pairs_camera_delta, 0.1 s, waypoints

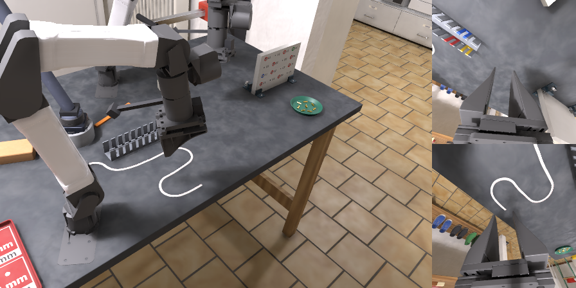R -112 9 776, 8 72 69, -21 -67 72, 30. L -41 -226 1072, -4 84 55, 38 -49 78, 29. Camera 1450, 8 -76 -65

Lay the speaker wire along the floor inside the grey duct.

R: position x=-45 y=+1 z=+24 rotation rx=+0.8 ry=+0.3 rz=-3.4 | L: position x=-3 y=+73 z=-71 rotation rx=-4.8 ry=+19.2 rz=+11.4
